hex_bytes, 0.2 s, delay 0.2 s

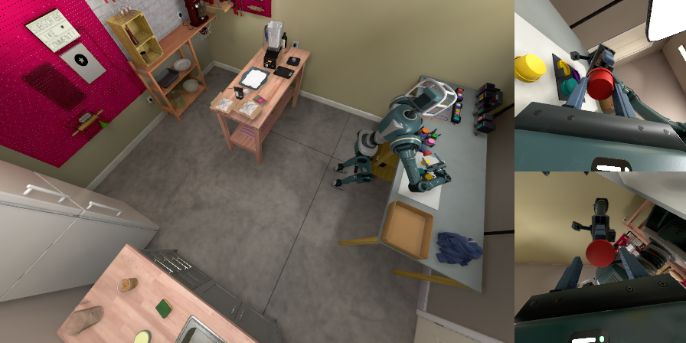R 1401 1327 716, -17 -2 99, -63 77 -9, 69. L 1393 1326 766, 16 -1 -99, -59 -80 -9, 45. Base. Camera 1476, -4 91 42, 100 4 0

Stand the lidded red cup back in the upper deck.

7FE7FD83E800800800603800800800800800800A59800800800
